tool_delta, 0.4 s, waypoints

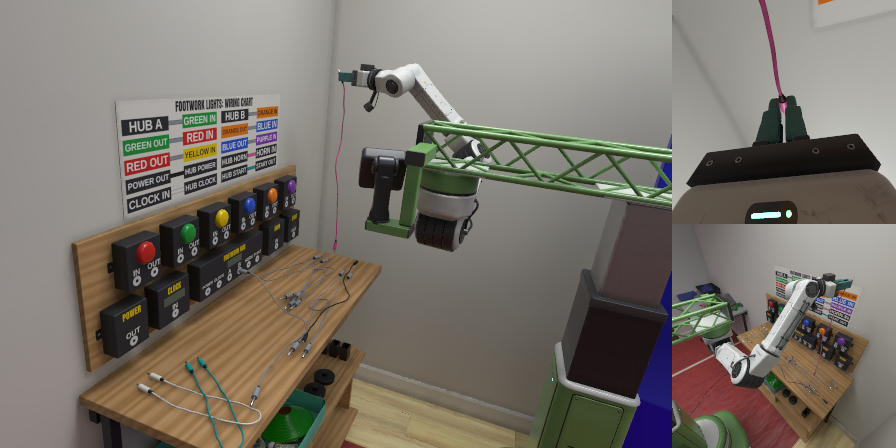R 30 27 1596, -75 0 67, -67 0 -75, 11. Base. Camera 753, 3 33 94, 100 -9 0

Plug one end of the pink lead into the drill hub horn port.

R500500500500500500489
